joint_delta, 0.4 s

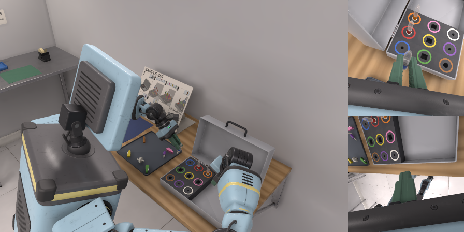R joints 120 48 -91 96 -64 76 -149, 505 -175 216, -2 45 -89, 28 -85 -44, 0. L joints 107 53 -92 102 -81 45 -21, 554 162 130, 31 -59 -75, -90 -43 -3, 12. Torso joints 463. Base. Camera -18 -733 1022, 43 71 -56, 86 -52 0

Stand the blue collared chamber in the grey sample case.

R500500500501500500500501 L360466582444601326347488 B500500500
